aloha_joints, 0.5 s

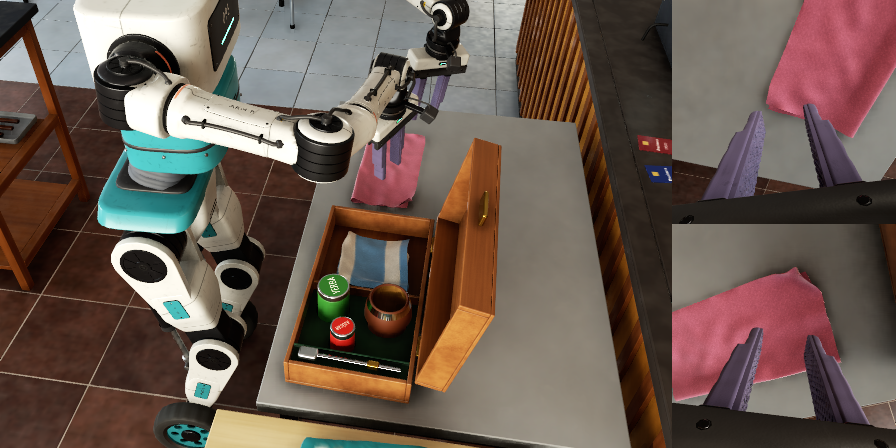R joints 84 14 -95 90 85 -72 111, 451 35 84, 3 19 -98, -57 -80 -17, 42. L joints 87 34 -98 75 -88 87 -25, 524 240 86, -12 7 -99, -91 -42 8, 39. Torso joints 387. Base. Camera 451 -1074 973, -7 72 -69, 99 10 0
[1.520, 0.596, -1.716, 1.303, -1.542, 1.527, -0.435, 0.31, 1.459, 0.247, -1.662, 1.564, 1.481, -1.264, 1.939, 0.33, 0.387, 0.000, 0.000, 0.000]

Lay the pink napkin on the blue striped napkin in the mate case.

[1.527, 0.640, -1.694, 1.406, -1.559, 1.472, -0.010, 0.35, 1.538, 0.157, -1.742, 1.728, 1.343, -1.304, 2.022, 0.37, 0.387, 0.000, 0.000, 0.000]
